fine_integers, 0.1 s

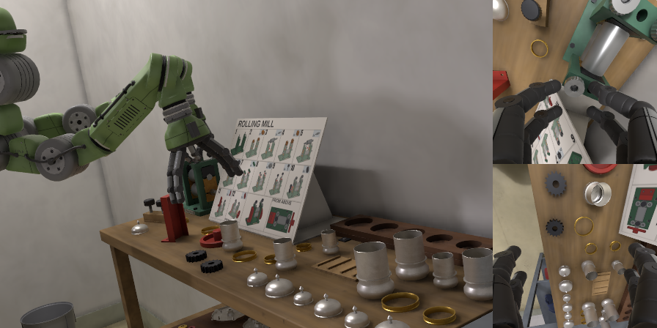R 380 -500 183, 14 -15 -98, 99 1 14, 126, tips 18 -74 147, 18 74 147, -18 74 147, -18 -74 147. L 592 -43 178, 4 -9 -100, 91 42 0, 32, tips 18 24 146, 18 -25 147, -18 -24 146, -18 24 147. Base. Camera -193 -1706 430, 48 86 -16, 84 -51 -17
38023,-49953,18332,20724,20757,-37,12610,1842,-7385,14667,1842,7367,14672,-1842,7368,14672,-1842,-7368,14672,59183,-4343,17822,16429,25810,-832,3238,1812,2373,14626,1842,-2466,14654,-1842,-2389,14637,-1842,2368,14664,0,0,0

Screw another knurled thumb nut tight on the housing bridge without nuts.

38017,-49946,18339,20721,20756,-44,12610,1842,-7381,14668,1842,7362,14674,-1842,7362,14675,-1842,-7362,14675,59807,-3790,17845,9669,28934,-496,3246,1812,2367,14630,1842,-2509,14706,-1842,-2338,14639,-1842,2384,14663,-1,-2,4
